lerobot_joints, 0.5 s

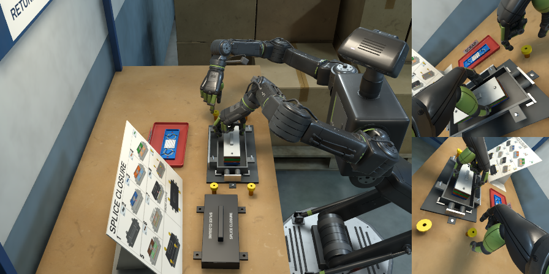R joints 88 50 -71 86 108 -77 -35, 521 -204 71, 1 0 -100, 33 94 0, 38, tips 15 11 124, 15 83 125, 7 44 74, -10 40 66, -21 39 60. L joints 121 11 -107 104 79 -74 96, 464 -37 68, 0 0 -100, -100 0 0, 61, tips 15 -8 124, 24 -85 125, 7 -85 125, -10 -40 66, -21 -39 59. Torso joints 240. Base. Camera 491 1135 996, 4 -78 -63, -100 -3 -2
{"right_j1.pos": 88.4, "right_j2.pos": 50.1, "right_j3.pos": -70.8, "right_j4.pos": 85.9, "right_j5.pos": 108.2, "right_j6.pos": -77.0, "right_j7.pos": -34.5, "right_grip.pos": 39, "right_thumb_x.pos": 14.7, "right_thumb_y.pos": 10.6, "right_thumb_z.pos": 124.2, "right_index_x.pos": 14.8, "right_index_y.pos": 82.5, "right_index_z.pos": 125.3, "right_middle_x.pos": 6.5, "right_middle_y.pos": 43.7, "right_middle_z.pos": 74.4, "right_ring_x.pos": -9.8, "right_ring_y.pos": 40.0, "right_ring_z.pos": 65.8, "right_little_x.pos": -21.5, "right_little_y.pos": 38.6, "right_little_z.pos": 59.7, "left_j1.pos": 121.1, "left_j2.pos": 10.7, "left_j3.pos": -107.1, "left_j4.pos": 104.0, "left_j5.pos": 79.4, "left_j6.pos": -74.1, "left_j7.pos": 95.9, "left_grip.pos": 64, "left_thumb_x.pos": 15.2, "left_thumb_y.pos": -8.4, "left_thumb_z.pos": 124.5, "left_index_x.pos": 23.7, "left_index_y.pos": -84.6, "left_index_z.pos": 125.3, "left_middle_x.pos": 6.7, "left_middle_y.pos": -85.1, "left_middle_z.pos": 125.4, "left_ring_x.pos": -9.7, "left_ring_y.pos": -40.0, "left_ring_z.pos": 66.1, "left_little_x.pos": -21.4, "left_little_y.pos": -39.1, "left_little_z.pos": 59.3, "t1.pos": 240.5, "forward.pos": 0.0, "left.pos": 0.0, "turn_left.pos": 0.0}

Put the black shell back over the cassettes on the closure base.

{"right_j1.pos": 88.4, "right_j2.pos": 50.1, "right_j3.pos": -70.8, "right_j4.pos": 86.0, "right_j5.pos": 108.2, "right_j6.pos": -76.9, "right_j7.pos": -34.5, "right_grip.pos": 39, "right_thumb_x.pos": 14.8, "right_thumb_y.pos": 10.0, "right_thumb_z.pos": 124.2, "right_index_x.pos": 14.8, "right_index_y.pos": 82.4, "right_index_z.pos": 125.3, "right_middle_x.pos": 6.5, "right_middle_y.pos": 43.7, "right_middle_z.pos": 73.7, "right_ring_x.pos": -9.8, "right_ring_y.pos": 39.9, "right_ring_z.pos": 65.7, "right_little_x.pos": -21.2, "right_little_y.pos": 38.6, "right_little_z.pos": 59.8, "left_j1.pos": 122.2, "left_j2.pos": 11.1, "left_j3.pos": -105.7, "left_j4.pos": 103.0, "left_j5.pos": 81.2, "left_j6.pos": -75.1, "left_j7.pos": 93.9, "left_grip.pos": 64, "left_thumb_x.pos": 15.4, "left_thumb_y.pos": -8.0, "left_thumb_z.pos": 124.5, "left_index_x.pos": 23.7, "left_index_y.pos": -84.8, "left_index_z.pos": 125.3, "left_middle_x.pos": 6.8, "left_middle_y.pos": -85.7, "left_middle_z.pos": 125.3, "left_ring_x.pos": -9.8, "left_ring_y.pos": -40.1, "left_ring_z.pos": 65.9, "left_little_x.pos": -20.9, "left_little_y.pos": -39.1, "left_little_z.pos": 59.1, "t1.pos": 240.5, "forward.pos": 0.0, "left.pos": 0.0, "turn_left.pos": 0.0}
